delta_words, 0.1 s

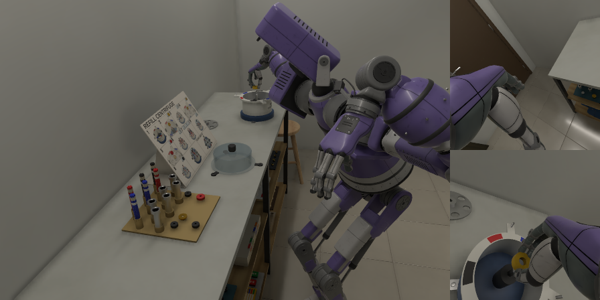R 130 551 1853, 0 100 -1, -72 1 70, 26, tips 15 25 124, 24 66 125, 6 65 125, -10 43 55. L 199 391 610, 0 100 0, 76 0 66, 96, tips 15 12 123, 21 -106 124, 4 -106 125, -13 -107 122. Base. Camera 731, -3 45 89, 100 7 0

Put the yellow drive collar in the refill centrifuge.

R right 3 down 6 away 4 tipaway 1 close 15t502517496i499491498m500492497r500500500 L right 0 B500500500
